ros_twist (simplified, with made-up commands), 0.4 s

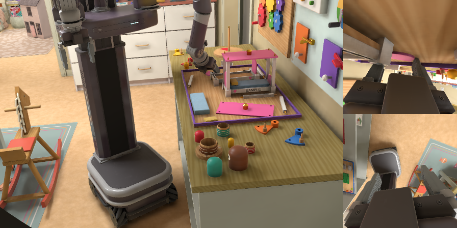R 323 -258 253, 0 0 -100, 0 -100 0, 94. L 245 420 25, -31 63 -71, -89 -45 -1, 62. Base. Camera 1629 -624 667, -77 44 -45, 53 85 -7

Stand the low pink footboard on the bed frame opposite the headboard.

right_twist: {linear: {x: 0.000, y: 0.000, z: 0.000}, angular: {x: 0.00, y: 0.00, z: 0.00}}
right_gripper: {position: 0.094}
left_twist: {linear: {x: -0.001, y: 0.001, z: 0.016}, angular: {x: 0.00, y: 0.00, z: 0.00}}
left_gripper: {position: 0.057}
cmd_vel: {linear: {x: 0.000, y: 0.000}, angular: {z: 0.000}}
